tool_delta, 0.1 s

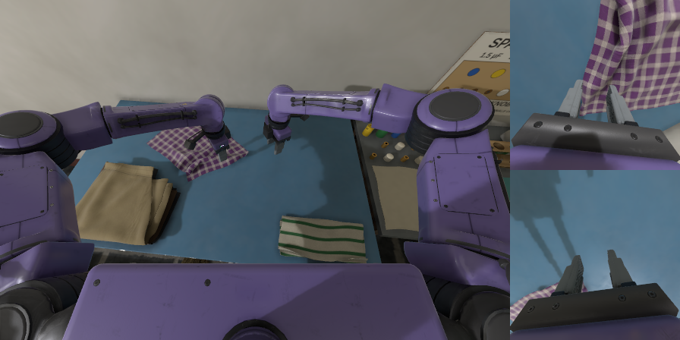R 73 558 427, -1 100 2, 45 2 -89, 43. L -129 564 399, -3 100 5, -50 -6 86, 42. Base. Head 0 60. Camera 1437, 0 87 50, 100 0 0

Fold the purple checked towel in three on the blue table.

R468476503502500496500 L547503500500500499500 B500500500
